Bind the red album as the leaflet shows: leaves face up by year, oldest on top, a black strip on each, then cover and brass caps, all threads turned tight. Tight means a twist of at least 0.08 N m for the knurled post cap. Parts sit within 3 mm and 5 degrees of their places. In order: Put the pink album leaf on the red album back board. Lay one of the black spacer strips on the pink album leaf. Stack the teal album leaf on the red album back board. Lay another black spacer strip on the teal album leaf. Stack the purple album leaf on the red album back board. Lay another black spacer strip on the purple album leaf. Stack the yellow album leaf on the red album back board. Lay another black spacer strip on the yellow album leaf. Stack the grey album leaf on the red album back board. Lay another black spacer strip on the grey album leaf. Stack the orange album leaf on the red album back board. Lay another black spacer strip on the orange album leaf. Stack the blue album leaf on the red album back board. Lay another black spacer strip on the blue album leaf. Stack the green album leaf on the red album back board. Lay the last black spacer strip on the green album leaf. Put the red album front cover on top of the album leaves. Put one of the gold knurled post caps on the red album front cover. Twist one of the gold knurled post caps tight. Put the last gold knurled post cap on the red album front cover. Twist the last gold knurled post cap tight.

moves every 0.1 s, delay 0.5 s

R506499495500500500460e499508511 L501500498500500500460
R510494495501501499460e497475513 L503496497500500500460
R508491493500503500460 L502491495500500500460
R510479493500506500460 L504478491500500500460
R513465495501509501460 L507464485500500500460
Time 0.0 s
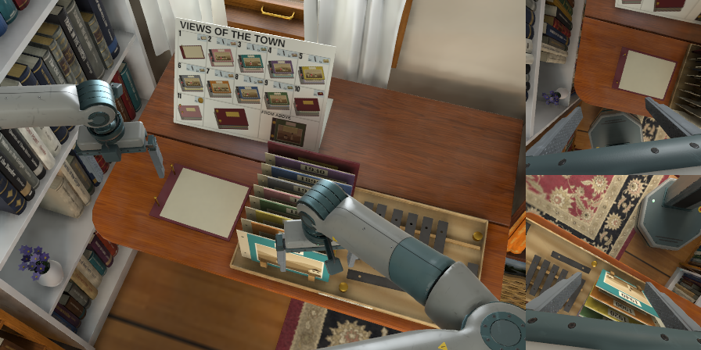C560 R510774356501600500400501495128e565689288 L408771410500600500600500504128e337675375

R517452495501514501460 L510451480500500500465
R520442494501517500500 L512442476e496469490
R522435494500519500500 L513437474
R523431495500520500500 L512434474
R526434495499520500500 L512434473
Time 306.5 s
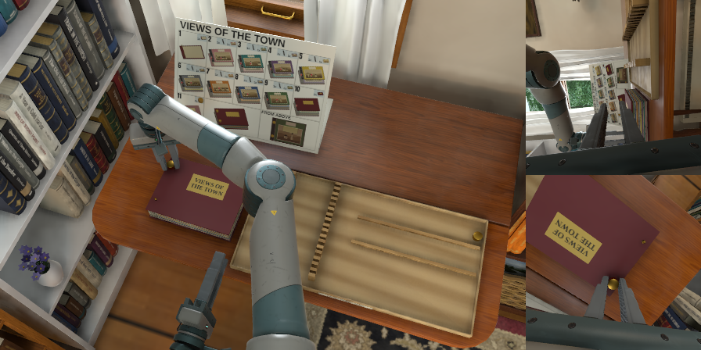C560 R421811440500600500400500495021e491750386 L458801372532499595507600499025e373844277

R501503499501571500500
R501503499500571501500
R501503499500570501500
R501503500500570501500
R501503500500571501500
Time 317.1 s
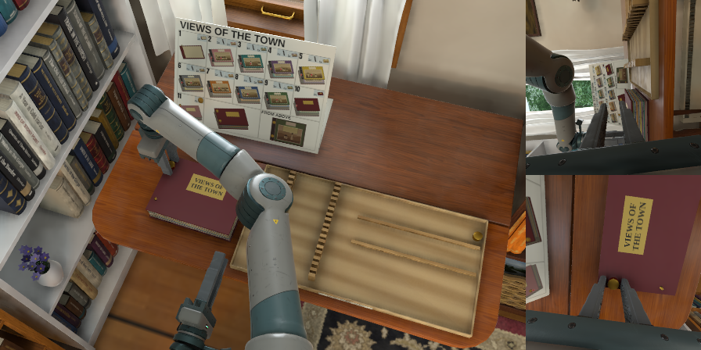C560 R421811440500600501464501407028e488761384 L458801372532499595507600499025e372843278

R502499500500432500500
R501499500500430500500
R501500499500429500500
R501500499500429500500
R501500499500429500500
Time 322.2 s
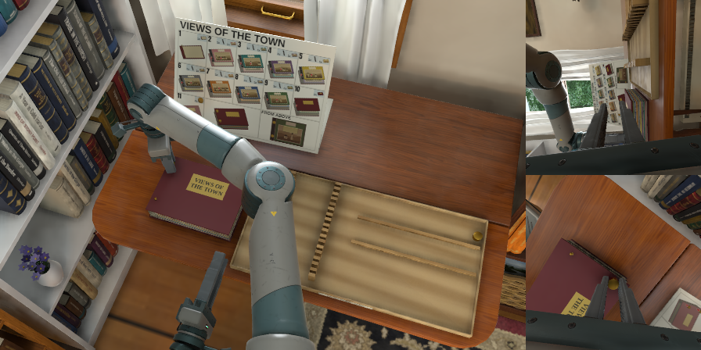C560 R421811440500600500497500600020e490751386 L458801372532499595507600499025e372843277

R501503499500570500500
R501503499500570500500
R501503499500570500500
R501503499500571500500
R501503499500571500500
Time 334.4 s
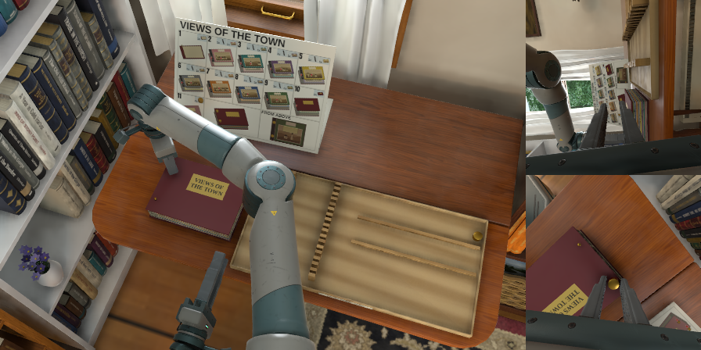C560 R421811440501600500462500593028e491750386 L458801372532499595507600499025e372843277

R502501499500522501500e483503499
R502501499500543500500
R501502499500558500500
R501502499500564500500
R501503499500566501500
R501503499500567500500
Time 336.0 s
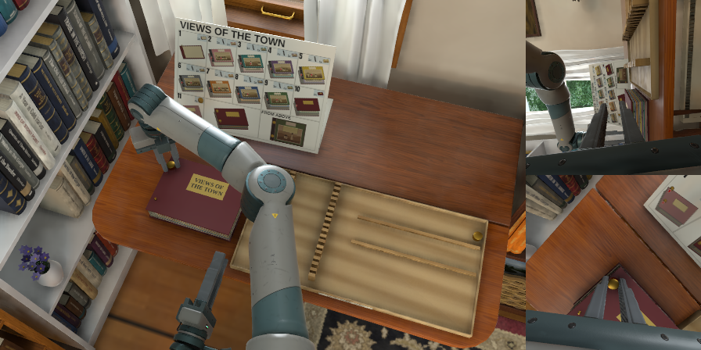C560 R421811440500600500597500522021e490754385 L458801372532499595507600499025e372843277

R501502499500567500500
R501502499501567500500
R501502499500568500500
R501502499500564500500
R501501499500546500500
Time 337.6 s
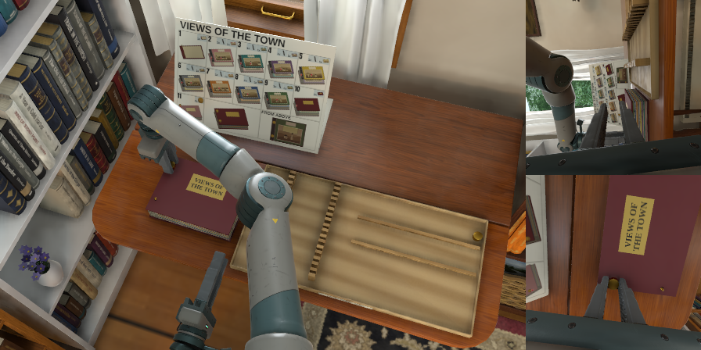C560 R421812440501600500465501406021e488760384 L458801372532499595507600499025e372843277

R503492499500499500500
R506488498500497500500
R513485496500494500500
R522484494500490500500
R532485492500486501500
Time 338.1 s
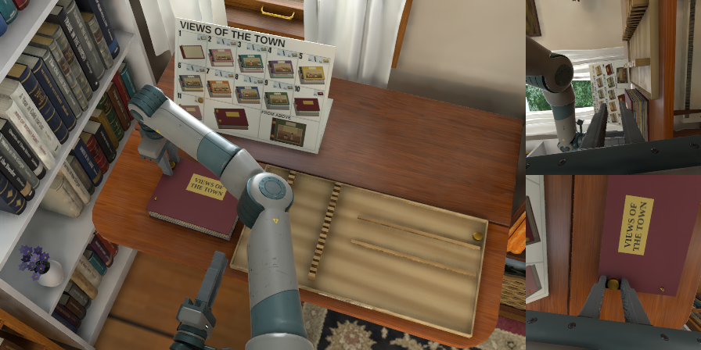C560 R421812440500600500464500407030e488760384 L458801372532499595507600499025e372843277

R541488490500482500500
R548491488500478500500e536493500
R551494487500476500500e542484499
R553497487499475500500e543483497
R554499486499475500500e541487495
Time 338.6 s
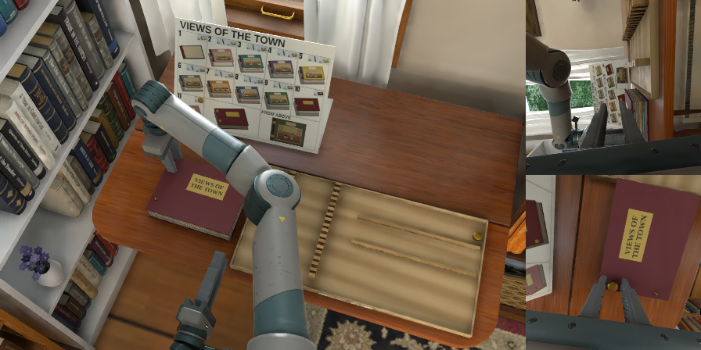C560 R426806439500600501472501404030e492758385 L458801372532499595507600499025e372843277

R554500486499475500500e540493492
R554501486499475500500
R554501486499475500500
R554501487499475500500
R554501487499475500500
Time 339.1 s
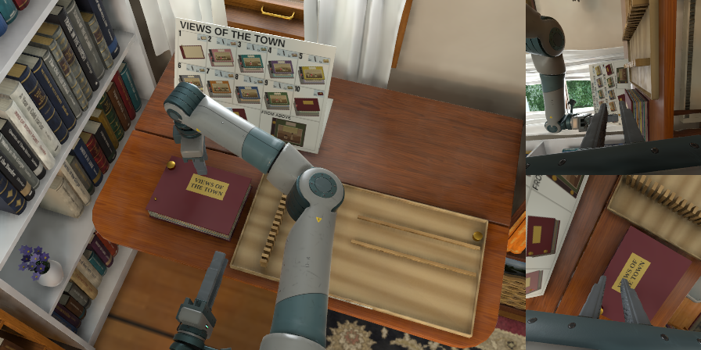C560 R448802433500600501508501400030e519754382 L458801372533499595507600499025e372843277

R554501487499475500500
R554501486499475500500
R554501487500475500500
R554501487500475500500
R554501487500475500500
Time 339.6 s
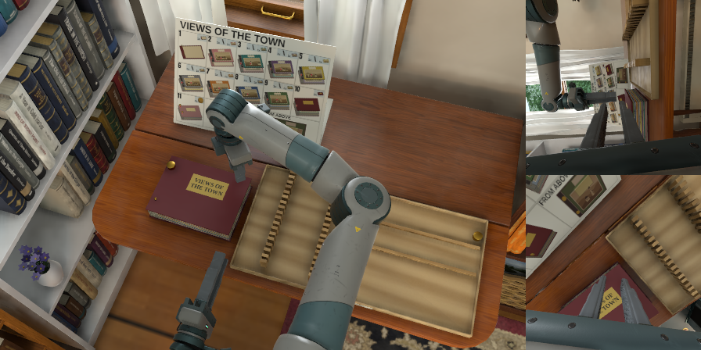C560 R468802427500600501541501409030e536754377 L458801372533499595507600499025e372843277

R554501487499476500500
R554501487499476500500
R554501487500475500500
R554501487500475500500
R553501486500475500500
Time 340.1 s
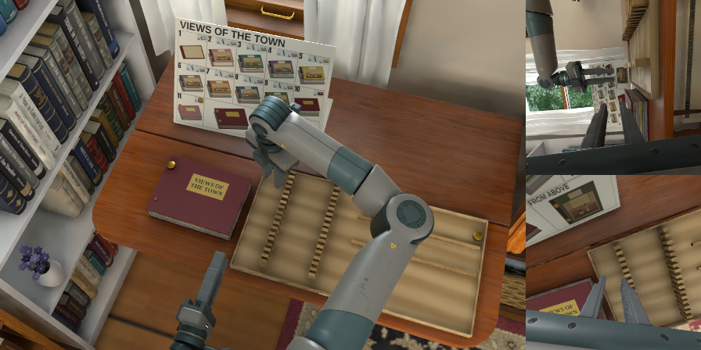C560 R490802421500600501571501430030e555753366 L458801372533499595507600499025e372843277

R554502486500475500500
R554502487500475500500
R554502487500475500500
R554501487500475500500
R554501487500475500500
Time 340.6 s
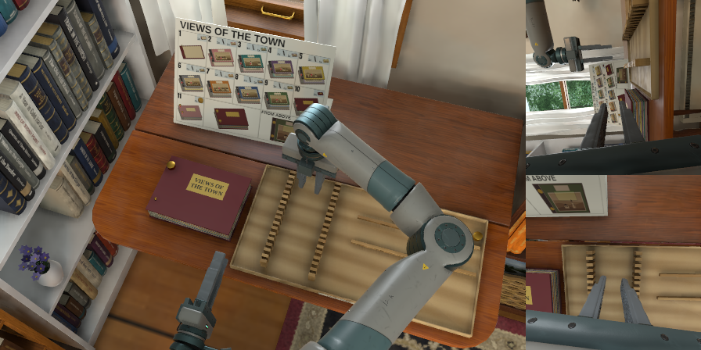C560 R515802415499600501593501463030e573751350 L458801372533499595507600499025e372843277

R554501487500475500500
R553501487500475499500
R553502487500475499500
R553503487500475500500
R554505487499475500500
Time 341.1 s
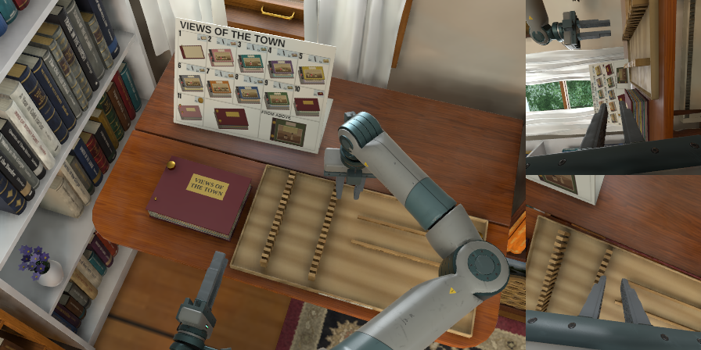C560 R535802409499600501600501495030e583748339 L458801372532499595507600499025e372843277

R554507487499475500500
R553509487500475500500
R553511487500475500500
R552513487500475500500
R552514488500474499500
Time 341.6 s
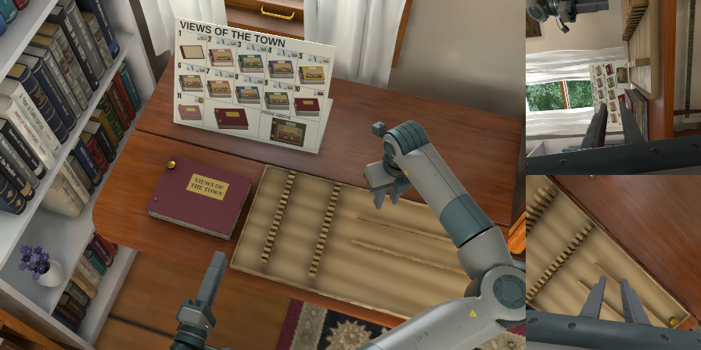C560 R559803403499600500594500535030e592743323 L458801372532499595507600499025e372843277

R552514488500474499500
R552514487500475500500
R552514487500475500500
R551514488500475500500
R548514489501477499500
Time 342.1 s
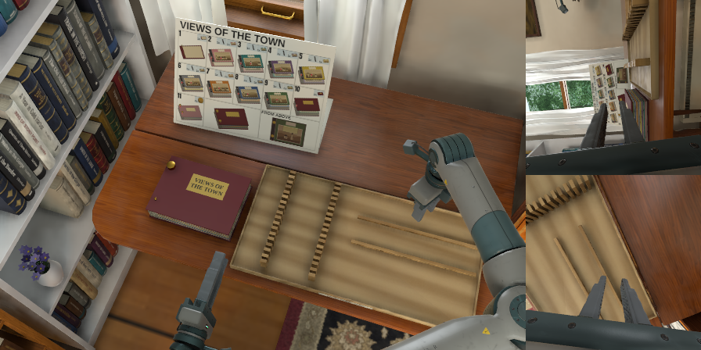C560 R579806398499600500577501564030e595740315 L458801372532499595507600499025e372843277

R542512490500480500500
R533510492500485500500e502499493
R523507494500489500500e502501494
R514505497
hold
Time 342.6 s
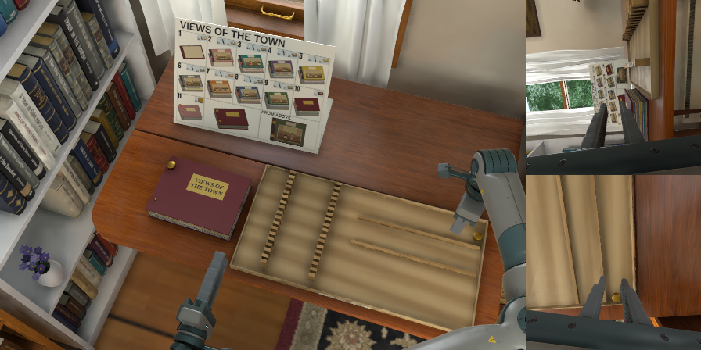C560 R602812392500600500546500589030e597738308 L458801372532499595507600499025e372843277

R504503500500499500500
R502502500
hold
hold
R501502500500500500500
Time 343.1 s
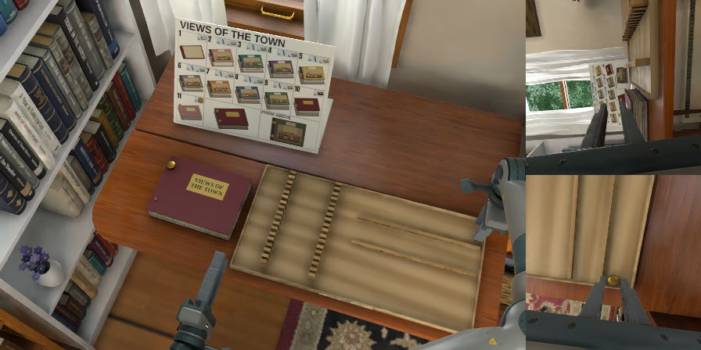C560 R611814389500600500532500595030e597738307 L458801372532499595507600499025e372843278

hold
R502505500
R502508500
R502513500
R501517501
R501519501
R501519501
R501515500
R501511500
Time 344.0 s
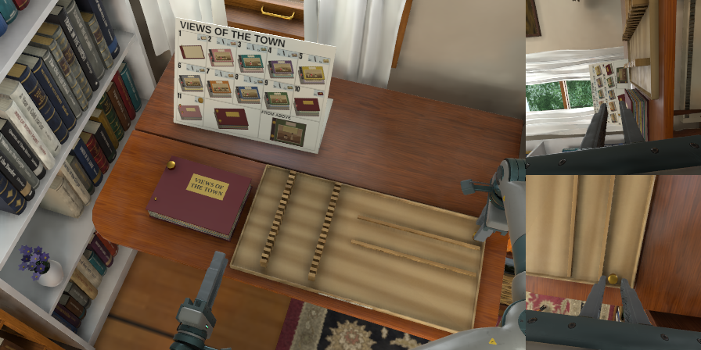C560 R612815389500600500531500595030e597738307 L458801372532499595507600499025e372843278

hold
hold
hold
R502502500500500500470
hold
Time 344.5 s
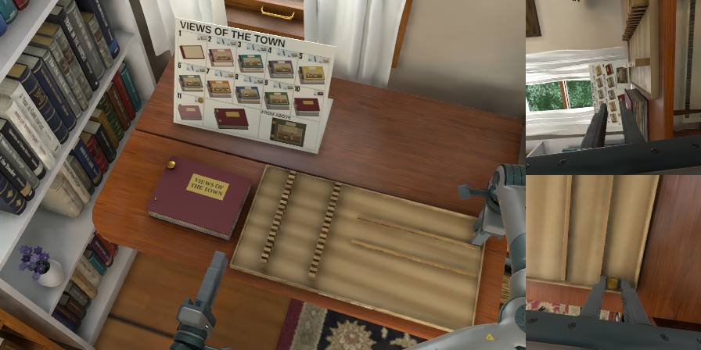C560 R612821389500600500531500595030e597739309 L458801372532499595507600499025e372843278

hold
hold
R501502500
hold
hold
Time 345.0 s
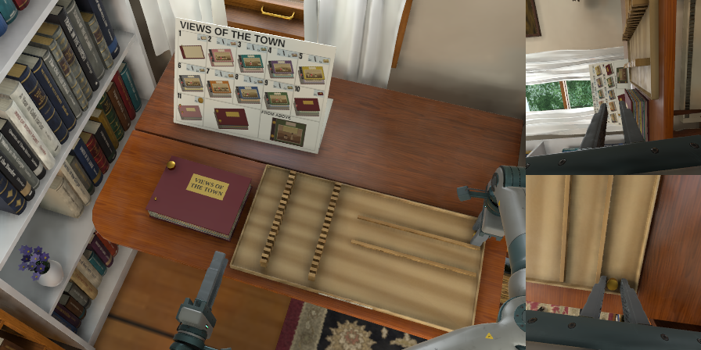C560 R612822389500600500531500595021e597739309 L458801372532499595507600499025e372843278

hold
R501503500
R501503501
hold
R501503501
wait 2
R501501500
R499498501
R493493501500497500500
R484488502500494500500
R472483503500489501500
R460480505500485501500
R449479507500480501500
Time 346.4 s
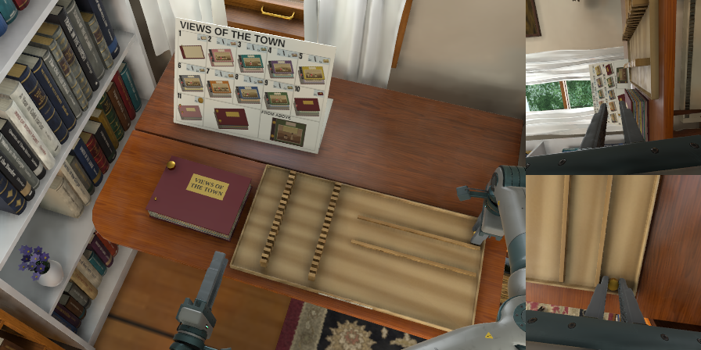C560 R612822389501600500531500595021e597739309 L458801372532499595507600499025e372843278

R440479508500477500500
R435479508500476501500
R434479508500475501500
R433480508500475501500
R433482508499475501500
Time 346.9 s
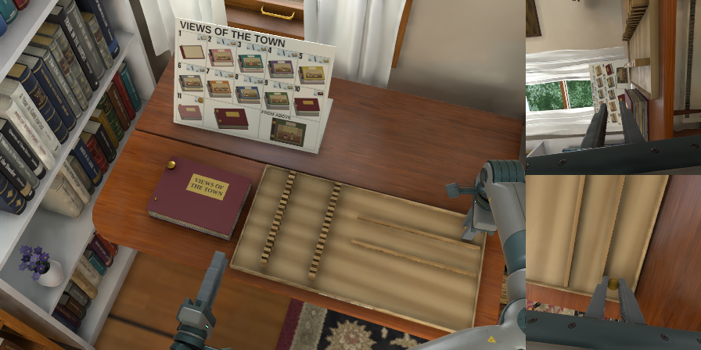C560 R603817391501600500521500598021e597738308 L458801372532499595507600499025e372843278

R432486508499475501500
R432490508499475501500
R431494508500475501500
R430497509500475500500e477513546 Le490499498
R429500509500475500500
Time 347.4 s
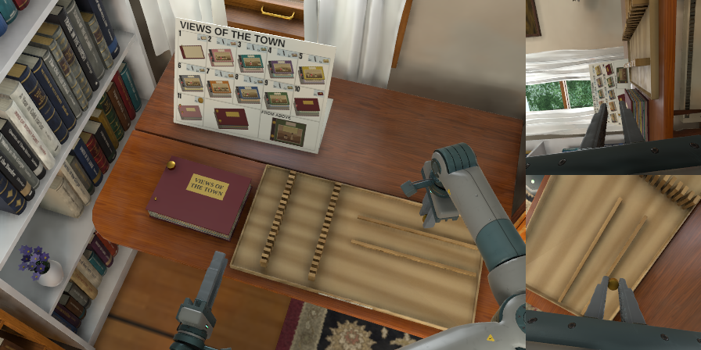C560 R573806395501600501483499598021e596740313 L458801372532499595507600499025e372843278

R429501509500475500500
R430501508500475501500
R430502508500475501500
R430501508500475501500
R429501509500475500500
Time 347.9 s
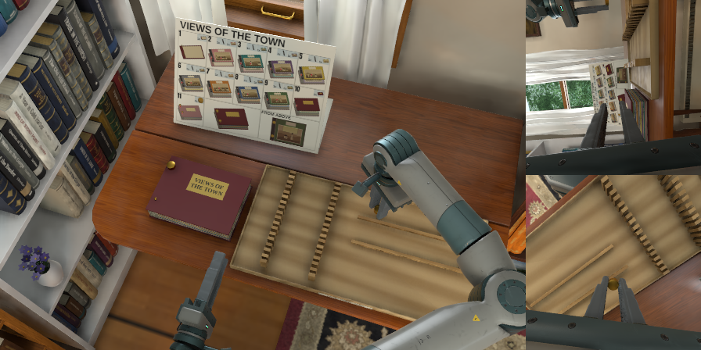C560 R547802399501600501451500587021e591744325 L458801372532499595507600499025e372843278

R429501509500475500500
R429502508500475501500
R430501508500475501500
R430501508500475501500
R429501508500475500500e432501546
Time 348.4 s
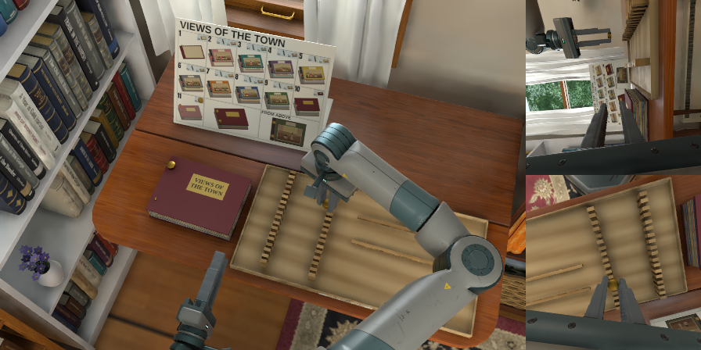C560 R514802404500600501421500561021e576751348 L458801372532499595507600499025e372843278

R429502508500475500500e430493543
R429501508501475500500e429488539
R430500509501476501500e427489535
R430501509501475501500e425492531
R430502509500475501500
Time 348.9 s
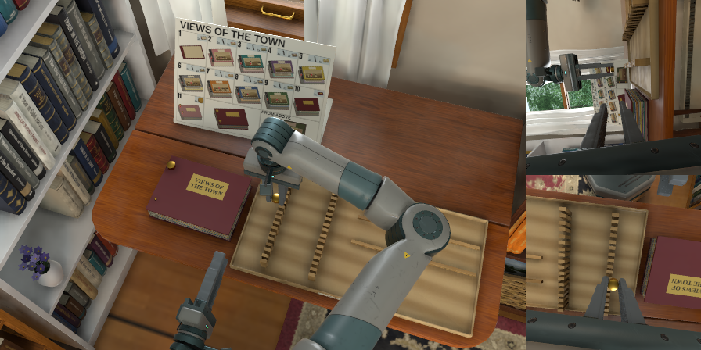C560 R486802409500600500405500532021e560754363 L458801372532499595507600499025e372843278

R430503508500475500500
R430503508501475500500
R431505507501476500500
R434506508501476501500
R441506507501479501500
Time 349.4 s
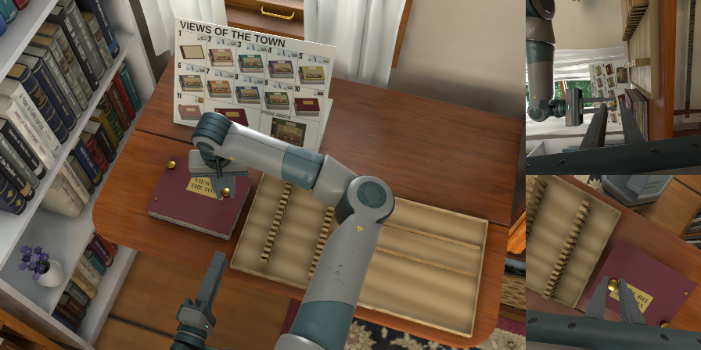C560 R456802413500600500400500496021e535752377 L458801372532499595507600499025e372843277

R451506506501482501500
R465504504501487501500
R477503502501492501500
R489502501
R496501500500498500500
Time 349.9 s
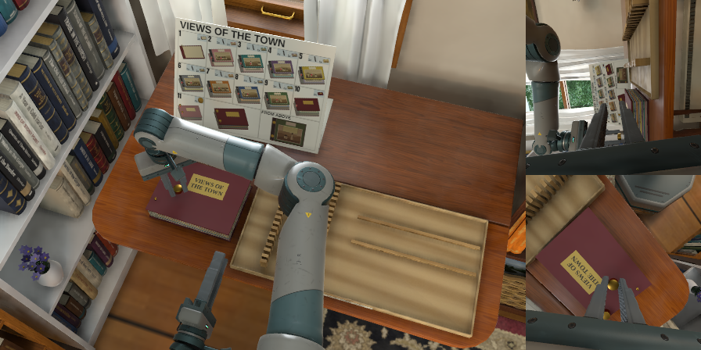C560 R426804418501600500408501460021e507751385 L458801372532499595507600499025e372843278

R500501500500499500500
hold
R501501499
hold
hold
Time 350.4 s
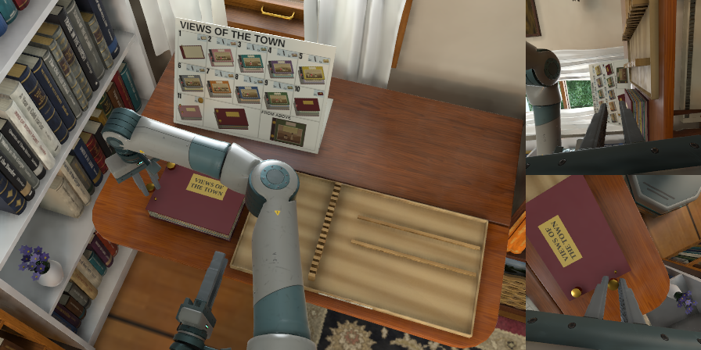C560 R411805420500600501417500444021e492750386 L458801372532499595507600499025e373843278

hold
R501499499
hold
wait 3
R502501498500498500500
R503502497500496500500
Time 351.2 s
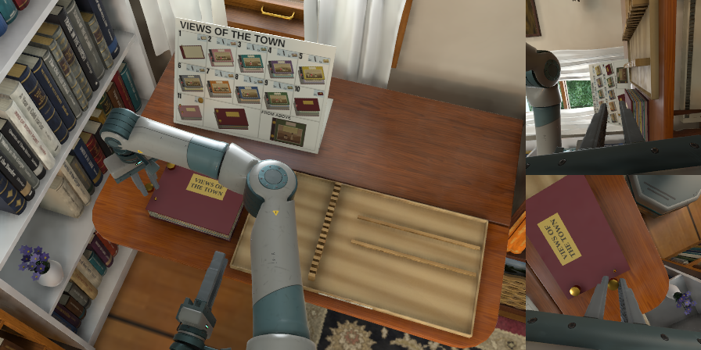C560 R410805420500600501418501443021e491750386 L458801372532499595507600499025e372843278

R505504495500491500500
R507506493500487500500
R507508492500484500500
R507509491500483500500
R506509493500486500500
R505508495500490500500
R504507497
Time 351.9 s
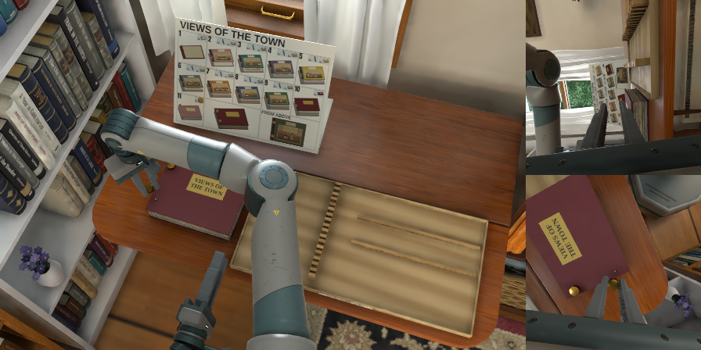C560 R411805419500600501420501440021e492750386 L458801372532499595507600499025e372843278

R503506498
R502506499
R501505499
R501504499
R502503499500499500500
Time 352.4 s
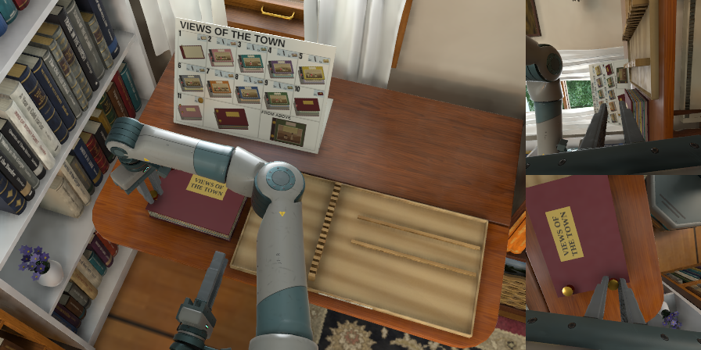C560 R413809416501600501435501424021e496752386 L458801372532499595507600499025e372843278

hold
hold
hold
R501502499500523500500
R501502499500545500500
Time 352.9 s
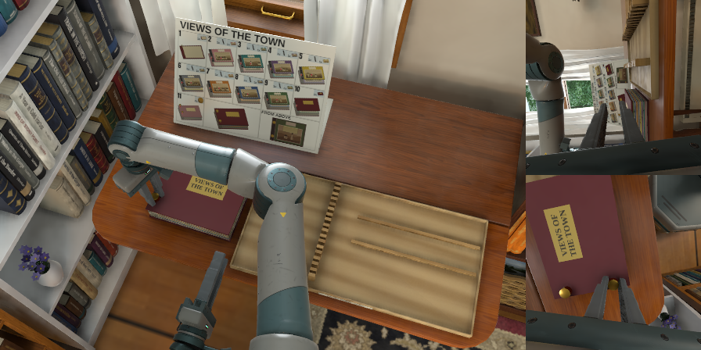C560 R413811416501600501436501423021e496753386 L458801372532499595507600499025e372843278

R501502499500562500500
R501502499500567501500
R501502499500569501500
R501502499500569500500
R501502500500569500500
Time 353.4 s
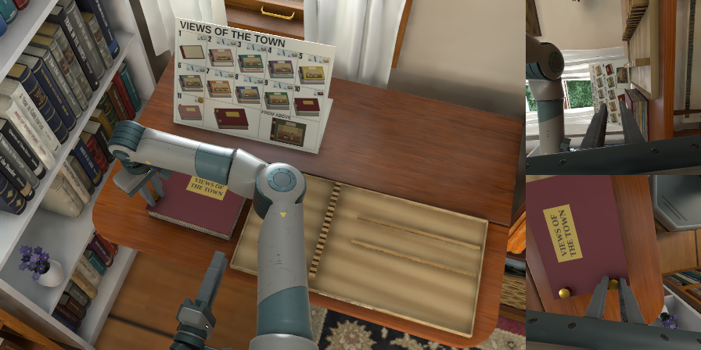C560 R413811416501600501433501426021e496753385 L458801372532499595507600499025e372843278

R501502500500569500500
R501502500500569500500e481507498
R501502500500569500500
R501502500500569500500
R501502500500570500500
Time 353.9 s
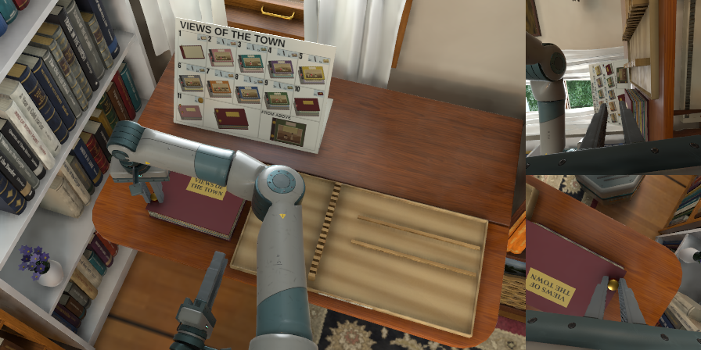C560 R413811416501600500401501511021e495755385 L458801372532499595507600499025e372843278

R502502500500570500500
R502502500500570500500
R502502500500569500500e483509497
R502502500500569500500
R502502500500569500500
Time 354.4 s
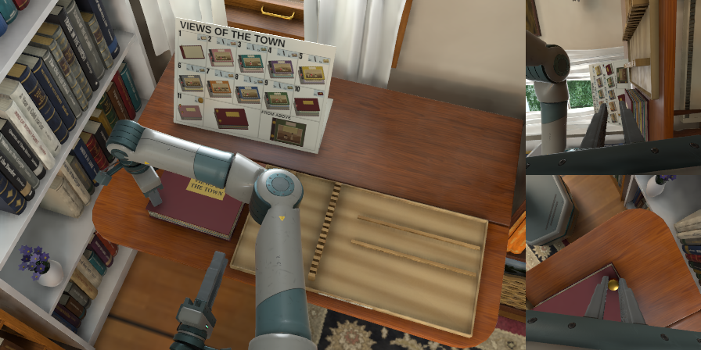C560 R412811416501600500456500590021e494758385 L458801372532499595507600499025e372843278

R502502500500569500500
R502502500500569500500
R502502500500569500500
R502502499500569500500e481511496
R502502499500570500500
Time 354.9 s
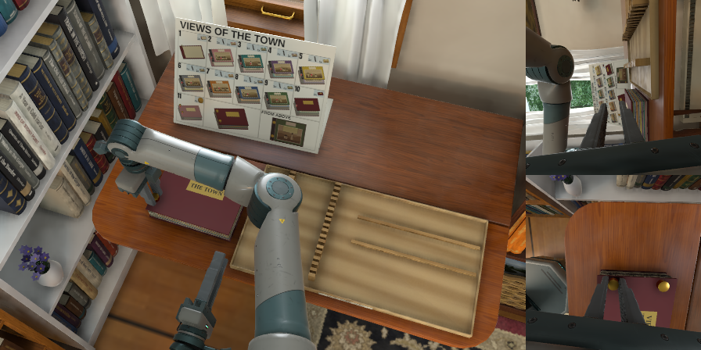C560 R412811417500600500553500585021e493762384 L458801372532499595507600499025e372843277

R502502499500570500500
R502502499500569500500
R502502499500569500500
R502502499500569500500
R502502498500569500500
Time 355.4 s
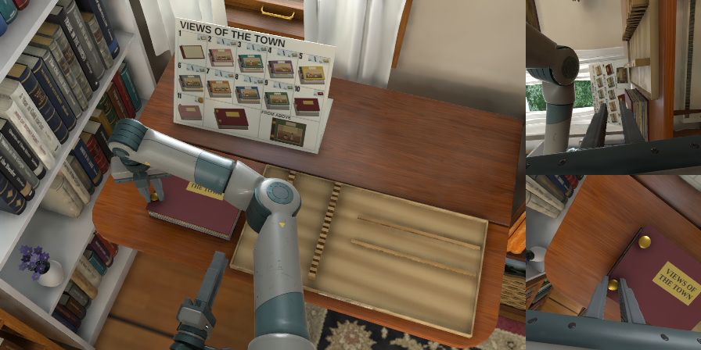C560 R413811417500600500600500501021e492766383 L458801372532499595507600499025e372843277

R502502498500566500500
R501502499500547500500e478509495
R501502499
R501502499500510500500
hold
